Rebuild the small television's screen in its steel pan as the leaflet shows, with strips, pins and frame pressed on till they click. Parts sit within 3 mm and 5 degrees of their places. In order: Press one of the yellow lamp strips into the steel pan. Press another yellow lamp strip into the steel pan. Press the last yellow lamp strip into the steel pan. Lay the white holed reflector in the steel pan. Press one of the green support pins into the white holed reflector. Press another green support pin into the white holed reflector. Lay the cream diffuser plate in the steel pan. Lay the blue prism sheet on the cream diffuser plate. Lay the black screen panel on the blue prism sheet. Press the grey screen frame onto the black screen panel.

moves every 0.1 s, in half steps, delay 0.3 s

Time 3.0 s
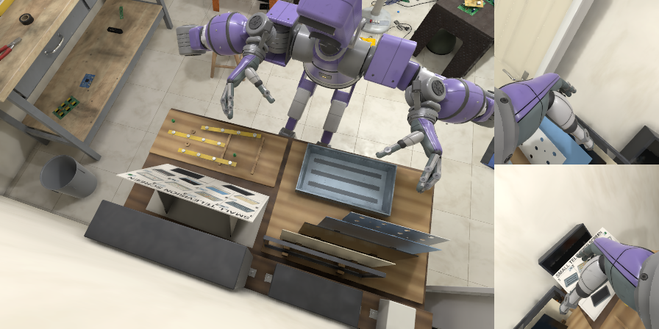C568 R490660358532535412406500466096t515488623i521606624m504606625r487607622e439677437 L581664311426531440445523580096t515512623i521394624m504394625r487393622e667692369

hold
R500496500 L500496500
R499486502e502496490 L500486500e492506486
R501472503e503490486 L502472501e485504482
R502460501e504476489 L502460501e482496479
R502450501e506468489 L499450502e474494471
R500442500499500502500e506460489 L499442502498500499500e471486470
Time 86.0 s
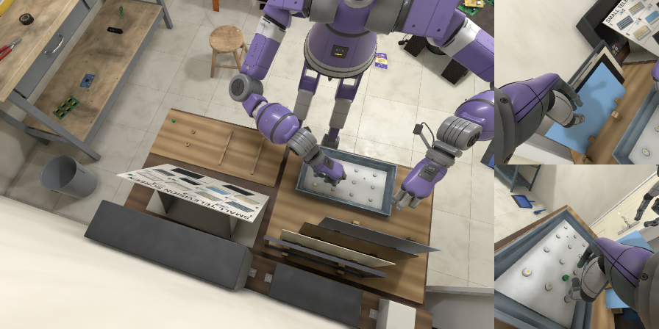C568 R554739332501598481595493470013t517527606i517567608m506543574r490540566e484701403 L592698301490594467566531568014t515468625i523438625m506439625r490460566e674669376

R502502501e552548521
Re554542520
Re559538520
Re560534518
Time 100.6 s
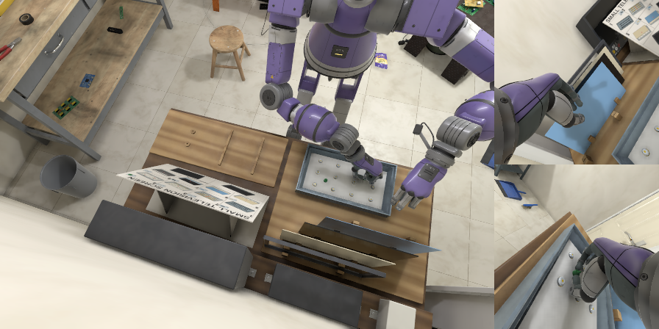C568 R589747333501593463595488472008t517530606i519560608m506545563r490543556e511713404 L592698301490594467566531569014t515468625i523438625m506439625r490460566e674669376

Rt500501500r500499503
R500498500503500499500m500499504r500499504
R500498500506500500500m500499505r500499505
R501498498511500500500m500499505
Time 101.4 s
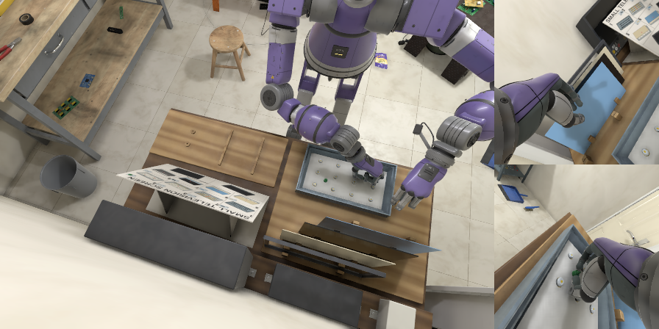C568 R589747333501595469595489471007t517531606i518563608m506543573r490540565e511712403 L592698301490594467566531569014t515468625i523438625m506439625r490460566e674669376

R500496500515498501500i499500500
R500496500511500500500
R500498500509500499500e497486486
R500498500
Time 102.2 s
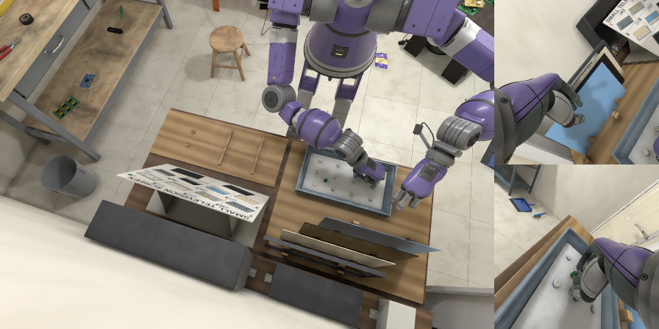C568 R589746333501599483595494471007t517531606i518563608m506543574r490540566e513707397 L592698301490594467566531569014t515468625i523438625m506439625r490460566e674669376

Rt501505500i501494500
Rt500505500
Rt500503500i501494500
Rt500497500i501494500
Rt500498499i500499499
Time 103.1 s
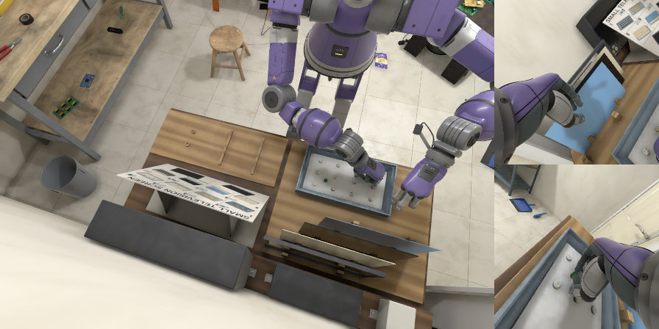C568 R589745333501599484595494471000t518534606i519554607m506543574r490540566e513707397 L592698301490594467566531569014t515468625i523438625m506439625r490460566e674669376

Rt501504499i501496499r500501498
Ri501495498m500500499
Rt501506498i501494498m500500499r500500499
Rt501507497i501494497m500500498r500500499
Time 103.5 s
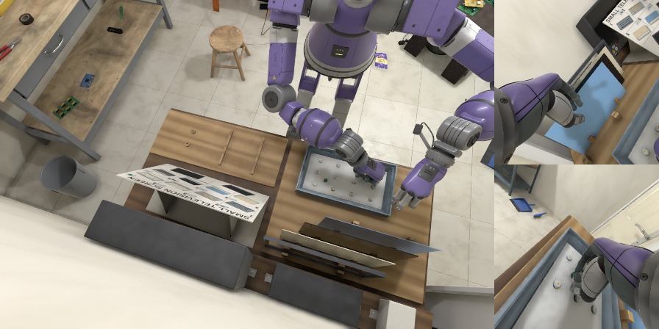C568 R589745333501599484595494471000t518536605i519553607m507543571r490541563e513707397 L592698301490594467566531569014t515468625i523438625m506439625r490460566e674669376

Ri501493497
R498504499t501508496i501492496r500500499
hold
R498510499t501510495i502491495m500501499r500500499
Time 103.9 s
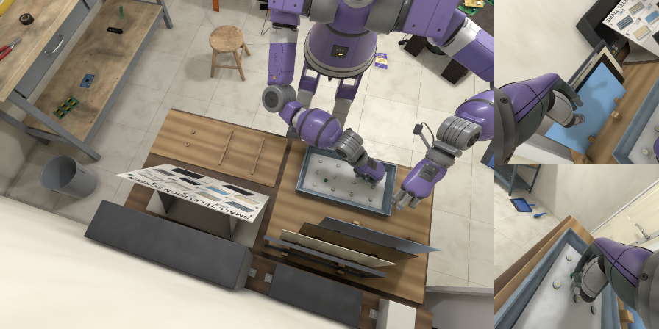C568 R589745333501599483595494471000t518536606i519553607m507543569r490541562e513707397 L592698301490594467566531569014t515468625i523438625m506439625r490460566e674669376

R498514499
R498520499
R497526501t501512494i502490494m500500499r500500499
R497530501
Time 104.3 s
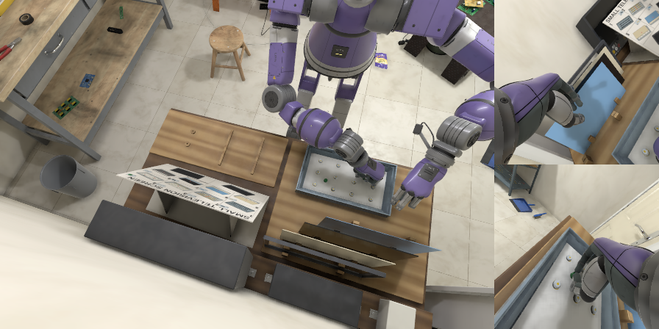C568 R589745333501599483595494471000t518536606i519552607m507544568r490541561e513707397 L592698301490594467566531568014t515468625i523438625m506439625r490460566e674669376

R496534500t501513494i502489494
hold
Rt501514494i502487494m500500499r500501499
hold
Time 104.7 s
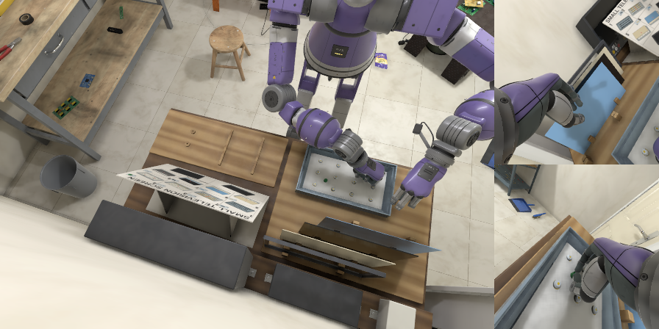C568 R589746333502598482595493471000t518536604i520553606m507544567r490541560e513707397 L592698302490594467566531568014t515468625i523438625m506439625r490460566e674669376

hold
R497516501502500501500t501512495i502489495
R500500500500500500500t501504499i501496499
R501498498t500499500i500500499
R501496498t500498499i500502499
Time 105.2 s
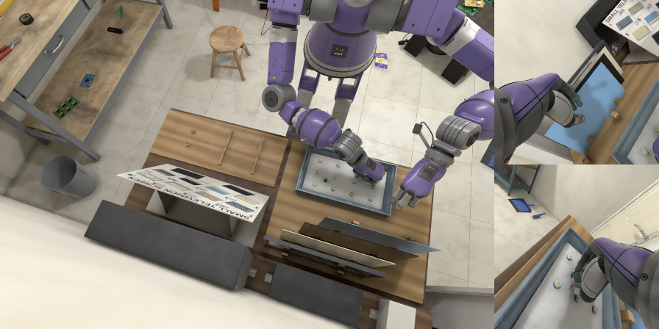C568 R589746333502598483595493471000t518536604i519553606m507544566r490542559e513707397 L592698302490594467566531568014t515468625i523438625m506439625r490460566e674669376

R500490500t500497500
R500482500t500494501i499509501m500500502r500499502
R500468500t499492503i498511502m500498504r500499504
R493450502498500499500t500498501i499506502m500500506r500499505
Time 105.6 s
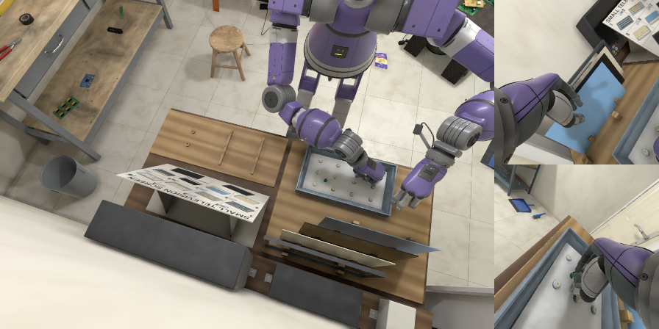C568 R589745333502598483595493471000t518534604i519554605m507544566r490542559e513707397 L592698301490594467566531568014t515468625i523438625m506439625r490460566e674669376

R466440511493500502500t500495500i499507501m500500505r500499504
R436440523487500506500i499506501r500499503
R414452532485502507500i499505500m499500502
R404466535485502507500t499499501 L497500501
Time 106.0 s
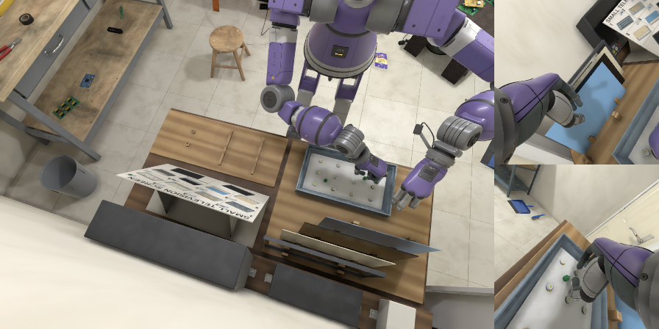C568 R588737333502598481595493471010t517528606i518563607m507543571r490541563e512706396 L593698301490594467566531569014t515468625i523438625m506439625r490460566e674669376

R397480537485502507500i500501500 L491500501499496502500
R394490538486502508500 L480498503500492504500
R393498537489502507500 L462496505500484506500
R391498537492502505500 L442490506498476510500
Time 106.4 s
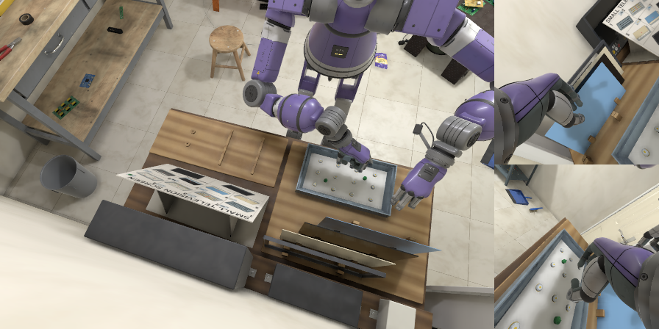C568 R570727340497595470595494471016t517525606i517569608m506543574r490540566e496706401 L592698301490594467566531569014t515468625i523438625m506439625r490460566e674669376

R390498538 L422486499499470515500
R393496535499502502500 L412484485499468515500
R394496533504502501500 L410486461498472512500e393548437
R392494533508502501500 L413486440498478510500
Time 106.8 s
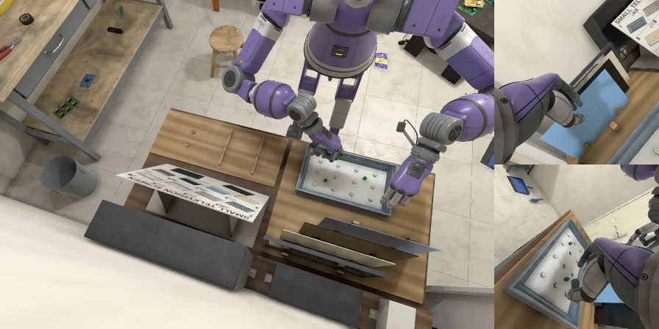C568 R547726347493592462595495470017t517525607i517569608m506543574r490540566e477705415 L583696302489593465554535577014t515468625i523438625m506439625r490460566e669675372

R394490533508502501500 L423488425500484506500
R394488533508502501500 L430490419499490504500
R403488532508502501500 L437492422499492504500
R413490528506502500500 L445492429499492504500
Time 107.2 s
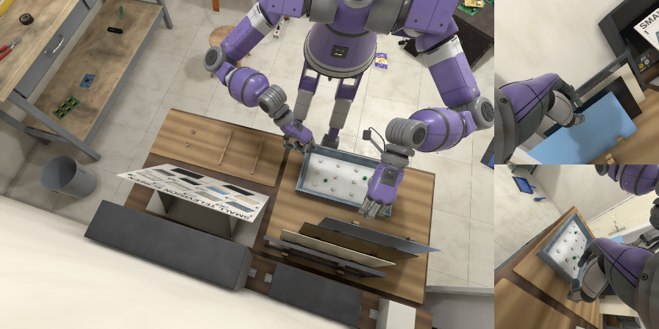C568 R525725355492593465595497468017t517525607i517569608m506543574r490540566e461697431 L564693293487592463535539585014t515468625i523438625m506439625r490460566e648685359

R440492518 L463496450
R460494511503500499500 L478498468497498501500
R481498506502500501500 L493500485
hold
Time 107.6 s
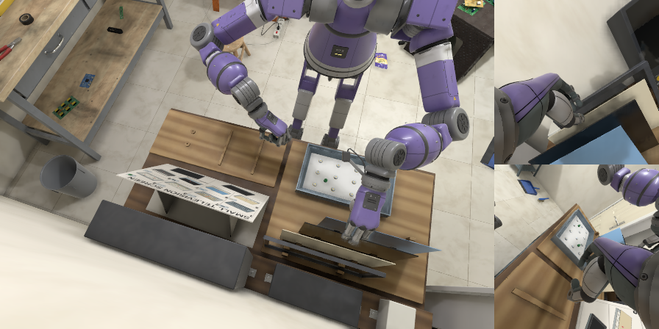C568 R504722362491595469594498467017t517525607i517569608m506543574r490540566e450683446 L551691277487592462529540587014t515468625i523438625m506439625r490460566e626684351

L501502498500500500500
hold
hold
hold
hold
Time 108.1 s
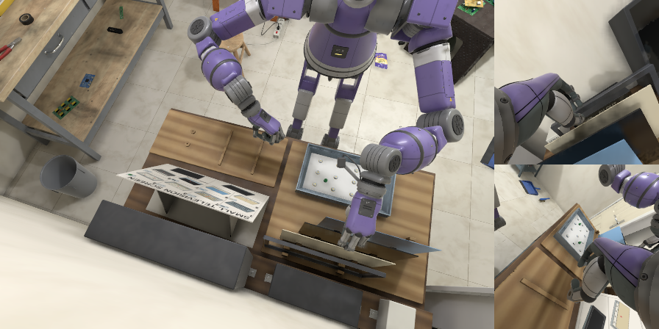C568 R502722363491595470594499467017t517525607i517569608m506543574r490540566e449682448 L550691275487591461528541587014t515468625i523438625m506439625r490460566e624684350

Le510484495
L500500500e521466489
Le524456486
Le524454487
Le521452489
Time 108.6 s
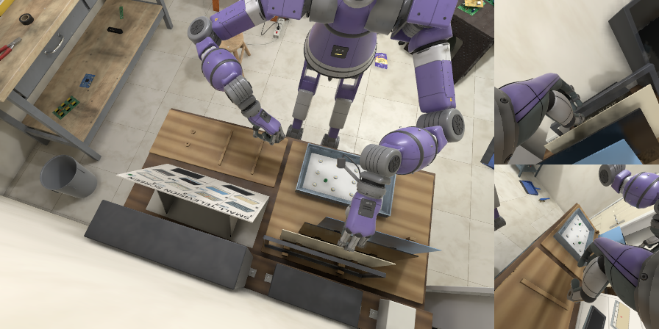C568 R502722363491595470594499467017t517525607i517569608m506543574r490540566e449682447 L550691275487591461528541587014t515468625i523438625m506439625r490460566e626681349

Le519452490
hold
hold
hold
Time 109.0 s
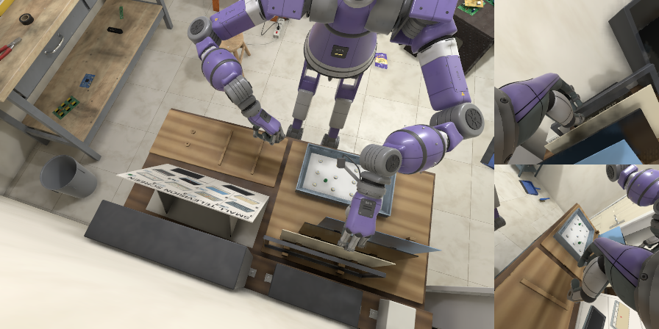C568 R502722363491595470594499467017t517525607i517569608m506543574r490540566e449682447 L550691275487591461528541587014t515468625i523438625m506439625r490460566e630671347

L499508497503500499500e496494499
L495518492507500498500e491496497
L490532486510500497500e479500494
L487546484512498496500
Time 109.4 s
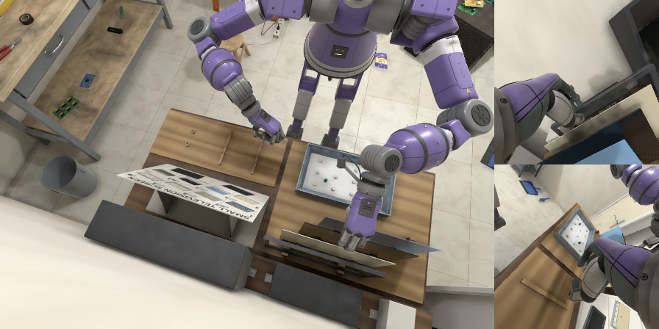C568 R502722363491595470594499467017t517525607i517569608m506543574r490540566e449682447 L550691274488592462528540587014t515468625i523438625m506439625r490460566e630669346

L488540487510498497500
R500500500 L495534492508500496500
L499526497
L500524500
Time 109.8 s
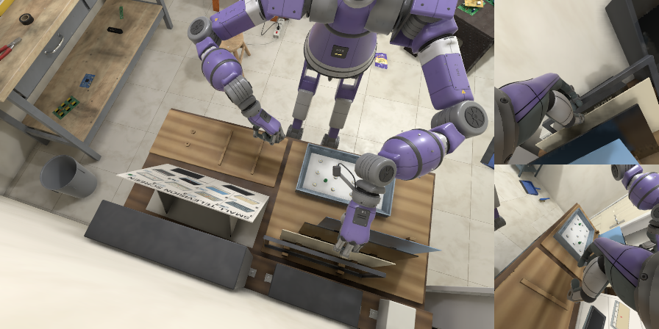C568 R502722362491595470594499467017t517525607i517569608m506543574r490540566e449682447 L548698272490594468528533590014t515468625i523438625m506439625r490460566e627670346

L500522500
L500518500
L500510500
hold
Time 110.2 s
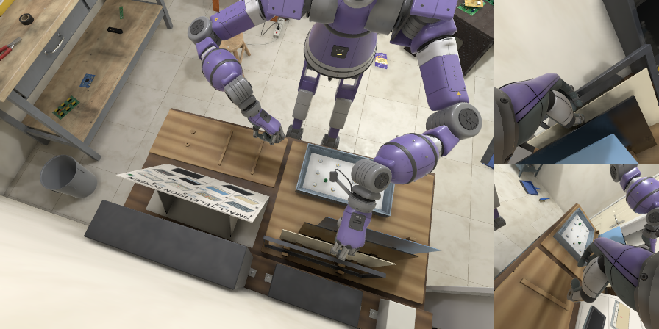C568 R502722363491595470594499467017t517525607i517569608m506543574r490540566e449682447 L547704271491595471529531591014t515468625i523438625m506439625r490460566e624672346

hold
Lt500497500i500501501m500503500
Lt500494500i500503501m500505500
Li500504500m500505500
Lt500495500i500507500m500505500
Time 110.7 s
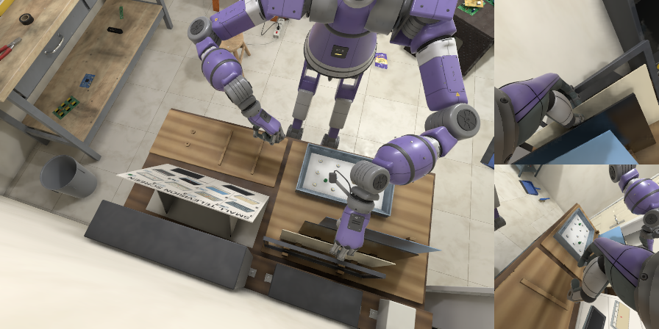C568 R502722363491595470594499467017t517525607i517569608m506543574r490540566e449682447 L547706271491595471529531591013t515467625i523438625m506439625r490460566e624673346

Lt500495500i500506500m500505500
Lt500495500i500506500m500505500
Lt500497499i500502499m500502499
Lt501490496i499504498m500504497r500500498
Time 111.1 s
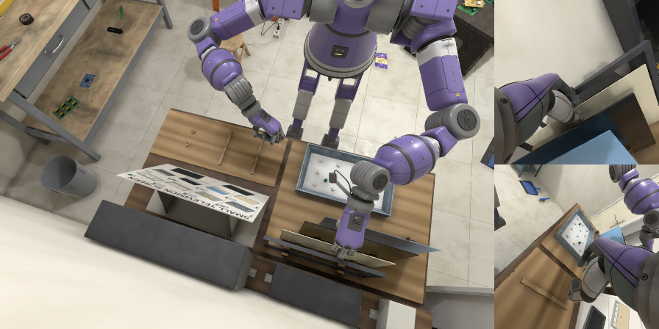C568 R502722363491595470594499467017t517525607i517569608m506543574r490540566e449682447 L547706271491595471529531591002t515462625i524444626m506445625r490460566e624673346

Lt502484493i498507497m499506496r500500497
Lt502483493i498507497m499507496r500500497
Li498509497m499509496r500500497
Lr500500497
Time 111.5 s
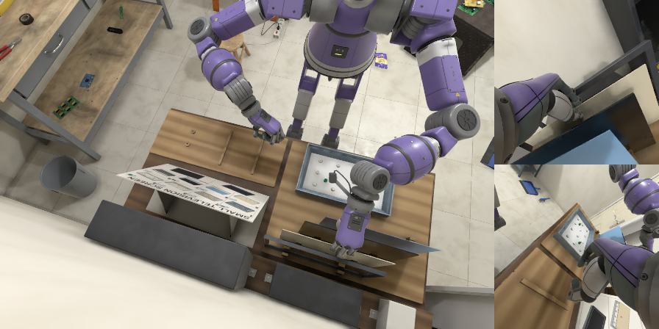C568 R502722362491595470594499467017t517525607i517569608m506543574r490540566e449682447 L547706271491595471529531591000t515459624i524446626m506446625r490460565e624673346

Lr500500497
Lt502484494r500500497
hold
L500492500r500499497
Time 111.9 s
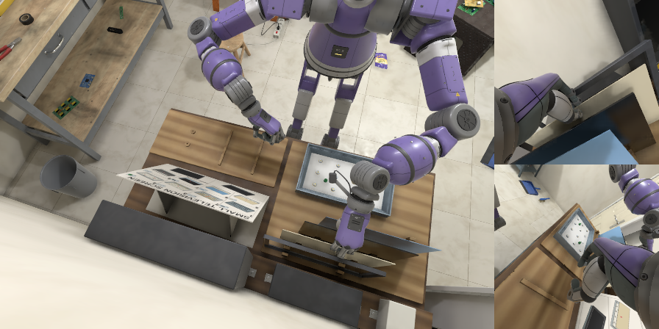C568 R502722362491595470594499467017t517525607i517569608m506543574r490540566e449682447 L547706271491595471529531591000t515459624i523447626m506447625r490460561e624673346

L500486500
L500478500502500501500
L500474500504500500500r500499499
L499470497510500497500
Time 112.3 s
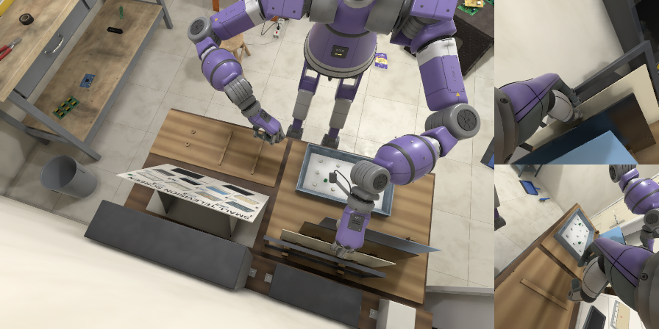C568 R502722362491595470594499467017t517525607i517569608m506543574r490540566e449682447 L547704271491595471529531591000t515459624i523447626m506447625r490459557e624672346

L498468495515500495500
L498468495520500492500r500499499
L499462497522500493500
L498446499518500496500
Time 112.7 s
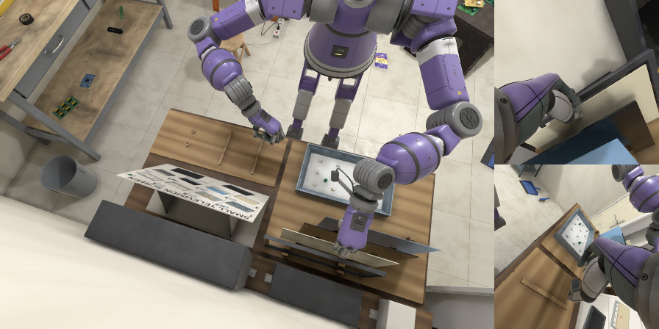C568 R502722363491595470594499467017t517525607i517569608m506543574r490540566e449682447 L547699271492597477530524592000t515459624i523447626m506447625r490458557e622668344

L501430498512500496500e479450492
L501410498e483442494
L500398500e484442496
L499390502e482442498
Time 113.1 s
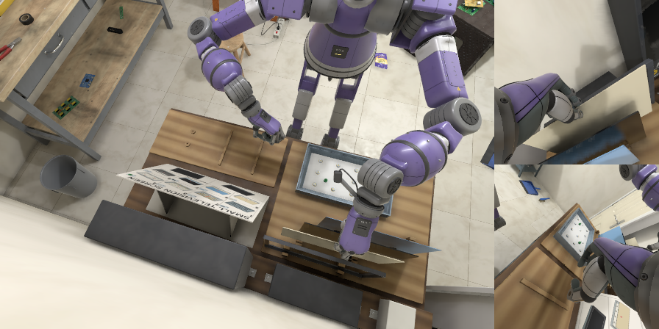C568 R502722362491595470594499467017t517525607i517569608m506543574r490540566e449682447 L547690271496599489530512595000t515460624i523447626m506447625r490457556e618663343

L501386503e480440501
L505396515e490444503
L510406531e507452505
L521444563
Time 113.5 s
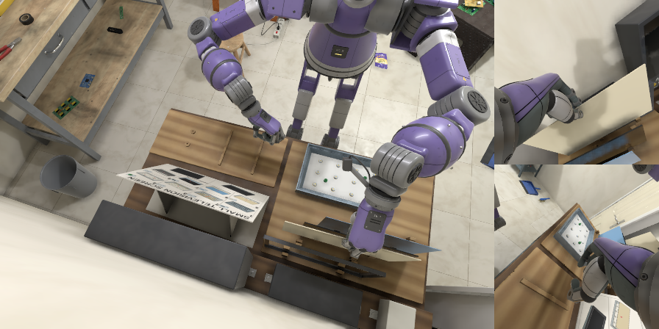C568 R502722363491595470594499467017t517525607i517569608m506543574r490540566e449682447 L547666271497599490530510595000t515460624i523447626m506448625r490457556e613647342

L530480592
L537506603
L537514603504498500500
L535534592509494499500e556520510
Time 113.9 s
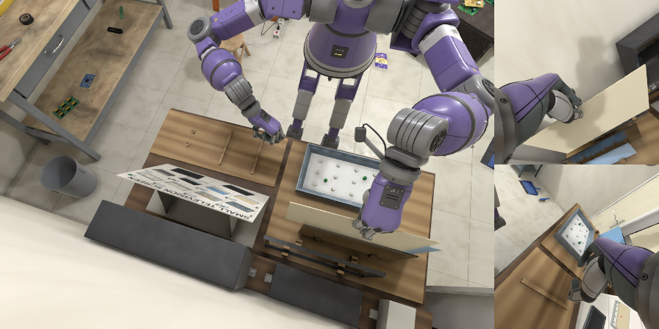C568 R502722363491595470594499467017t517525607i517569608m506543574r490540566e449682447 L551653283497599490530511595000t515460624i523447626m506448625r490457556e620643342

L532552580511492498500e550524510
L530566569514492497500e539530510
L532572565516492497500e536534511
L530568562516490497500e538530512
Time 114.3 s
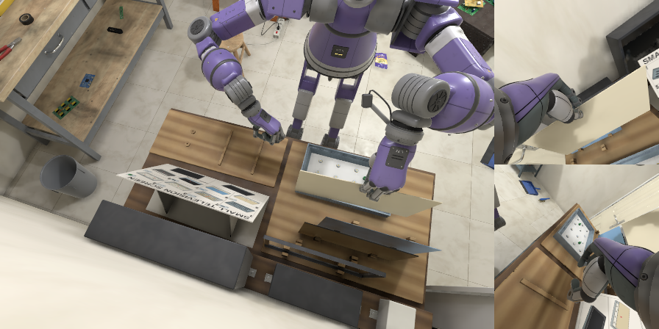C568 R502722363491595470594499467017t517525607i517569608m506543574r490540566e449682447 L558659302497600493527508596000t515460624i523447626m506448625r490457556e632647344

L531572560515490495500
L530568562514492497500
L529564560514492497500
L529566560514490497500e534518517
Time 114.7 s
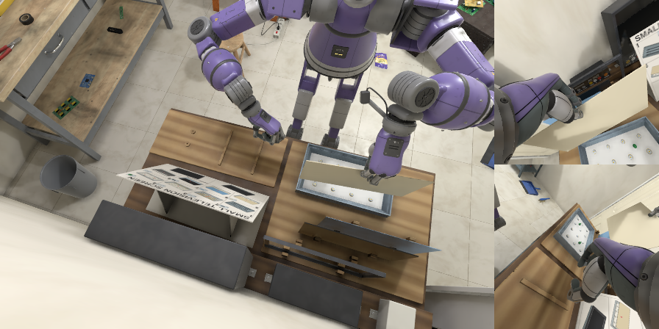C568 R502722363491595470594499467017t517525607i517569608m506543574r490540566e450682447 L564672314499600502521498598000t515460624i523447626m506448625r490457556e638653346

L528564557514490497500e534506517
L523550547511494498500e529506515
L518542537510496497500e519512511
L512526526507496498500
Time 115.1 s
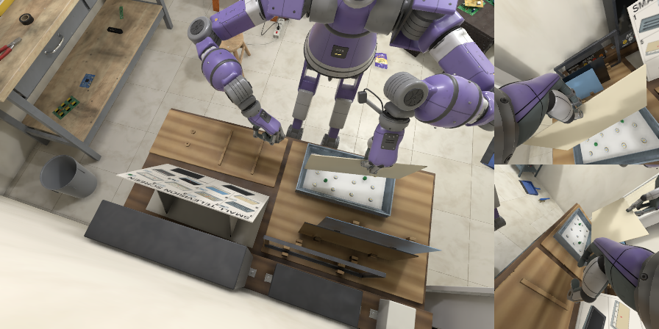C568 R502722362491595470594499467017t517525607i517569608m506543574r490540566e449682447 L571686327501599511515489598000t515460624i523448626m506448625r490457556e645659349

L507518515
L504510508
L501502503
hold
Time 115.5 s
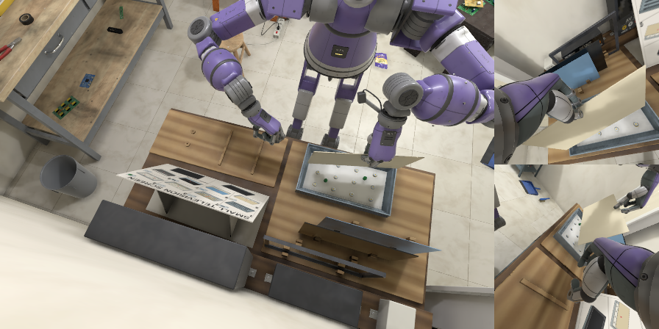C568 R502722362491595470594499467017t517525607i517569608m506543574r490540566e450682447 L574694335502599516511483598000t515460624i523448626m506448625r490457556e650660352

hold
hold
hold
hold
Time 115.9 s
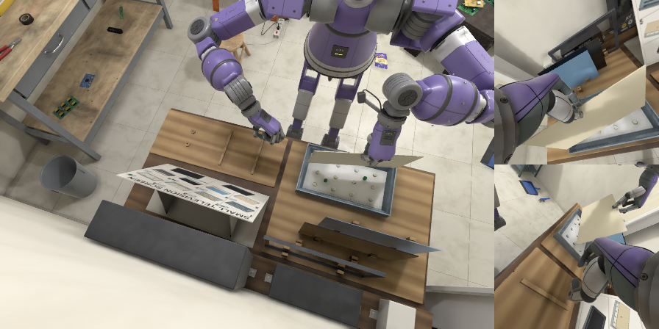C568 R502722363491595470594499467017t517525607i517569608m506543574r490540566e450682447 L575695335502599517511483598000t515460624i523448626m506448625r490457556e650661352

L499502502
L500504506502502501500
L498508512501506503500
L497512514501508503500
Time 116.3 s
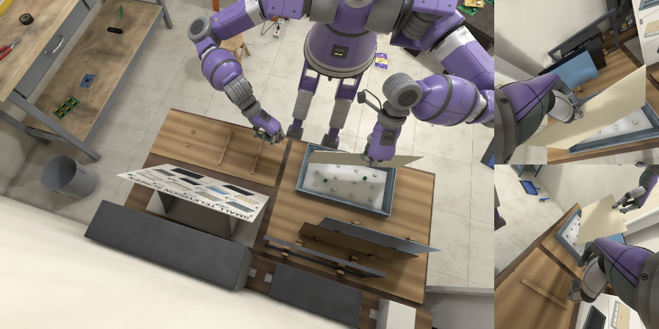C568 R502722362491595470594499467017t517525607i517569608m506543574r490540566e450682447 L574695335502599517511483598000t515460624i523448626m506448625r490457556e650661352

L498514512
L499514508
L500512504499502502500t501483493i499507497m500506496
L500512504
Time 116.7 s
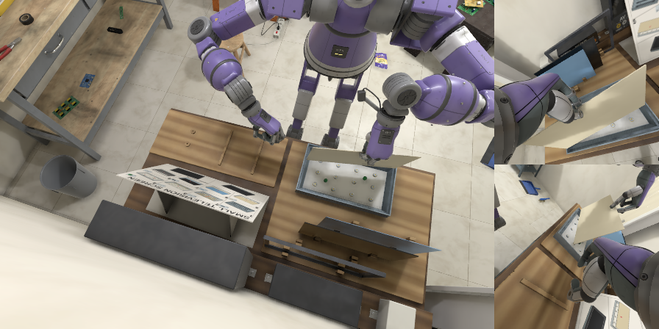C568 R502722363491595470594499467017t517525607i517569608m506543574r490540566e450682447 L574697338501598518515482597000t515460624i523448626m506448625r490457556e651662353

L501508509500504500500
L503504516500508500500
L503500520500512500500
L504498525500514500500
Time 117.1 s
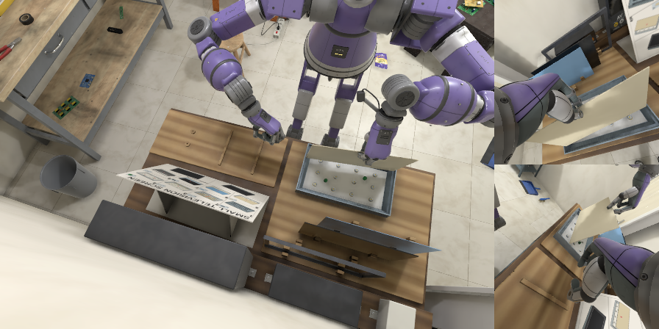C568 R502722362491595470594499467017t517525607i517569608m506543574r490540566e450682447 L574699339501598517517483597000t515459624i524448625m507447625r490457556e652663354

L504498525500514500500
L504498523500512500500
L504500518500510500500
L503500516502508501500
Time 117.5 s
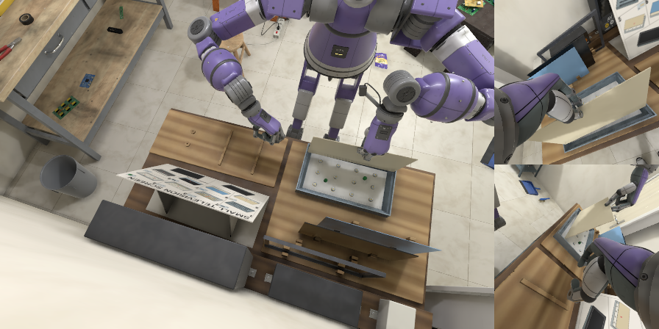C568 R502722363491595470594499467017t517525607i517569608m506543574r490540566e450682447 L575700344503599517526483595000t515459624i524448625m507447624r490457556e654663355

L503504510
L500506504500502500500
hold
hold
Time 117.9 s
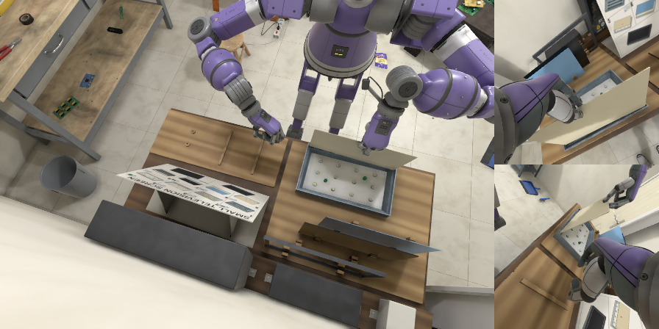C568 R502722363491595470594499467017t517525607i517569608m506543574r490540566e450682447 L576700347503598517531483593000t515459624i524448625m507447624r490457556e656663356

hold
hold
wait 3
L499502497505500498500t501491497i499504499m499503499
L496502492510500497500t499500500i500501500m500501500
